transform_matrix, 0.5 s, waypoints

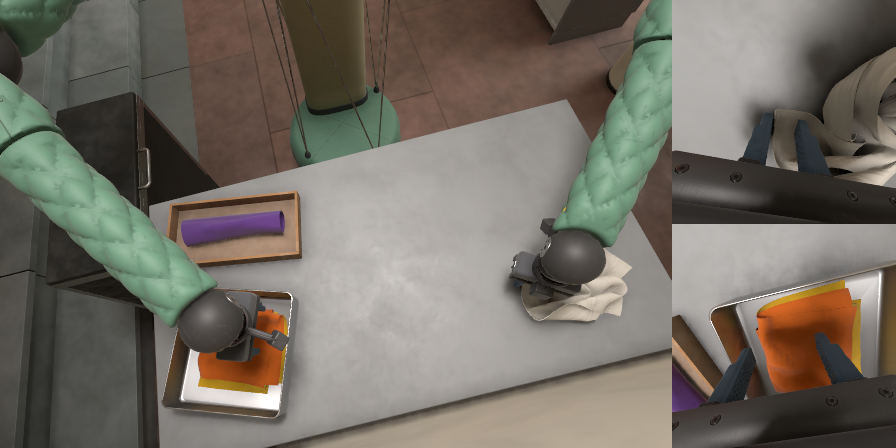R 921 -322 101, -2 1 -100, 96 -29 -2, 70. L 947 245 13, 2 4 -100, 55 83 4, 27. Base. Camera 1028 -108 830, -36 -2 -93, 21 97 -10
right matrix: 0.286 0.958 -0.023 0.921 0.958 -0.286 0.005 -0.322 -0.002 -0.023 -1.000 0.101; gripper: 0.070
left matrix: -0.834 0.551 0.022 0.947 0.551 0.833 0.037 0.245 0.002 0.043 -0.999 0.013; gripper: 0.027
base: 0.000 0.000 0.000

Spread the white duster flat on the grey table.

right matrix: 0.286 0.958 -0.022 0.921 0.958 -0.286 0.006 -0.323 0.000 -0.023 -1.000 0.101
left matrix: -0.834 0.551 0.022 0.946 0.552 0.833 0.036 0.244 0.001 0.042 -0.999 0.012; gripper: 0.019
